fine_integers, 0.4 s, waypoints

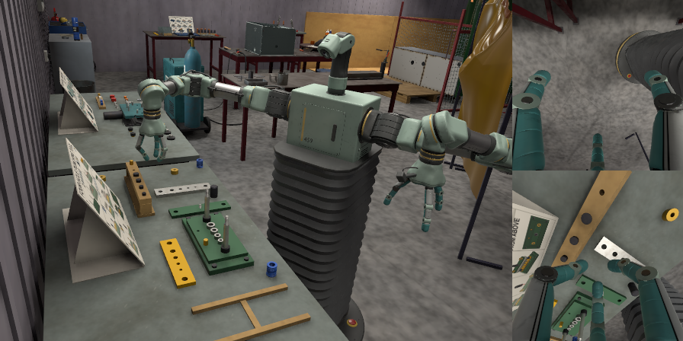R 427 -500 166, 0 0 -100, -90 44 0, 35, tips 0 -25 147, 22 13 147, -22 13 147. L 290 402 229, 0 0 -100, 0 -100 0, 142, tips 0 82 147, 71 -41 147, -71 -41 147. Base. Camera 1349 572 753, -76 -51 -41, -58 81 7
42662,-49971,16618,16565,-26681,-53,3479,0,-2508,14654,2191,1294,14664,-2219,1287,14666,29002,40182,22877,31391,31,19,14210,0,8199,14658,7109,-4104,14653,-7109,-4104,14653,0,0,0

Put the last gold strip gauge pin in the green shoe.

40129,-67101,13195,15693,-27187,41,3492,0,-2513,14651,2196,1307,14659,-2270,1300,14673,29009,40159,22884,31395,31,12,14210,0,8202,14656,7110,-4105,14652,-7109,-4104,14653,1,-2,1
